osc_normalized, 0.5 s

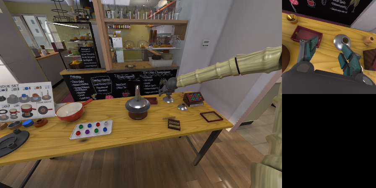R 845 -356 976, 65 -6 -76, -11 -99 -1, 73. Base. Camera 139 -15 1444, 83 -14 -53, -17 -99 0

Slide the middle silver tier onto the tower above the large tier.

[0.505, -0.486, -0.241, 0.002, 0.064, -0.165, -0.31, 0.000, 0.000, 0.000]
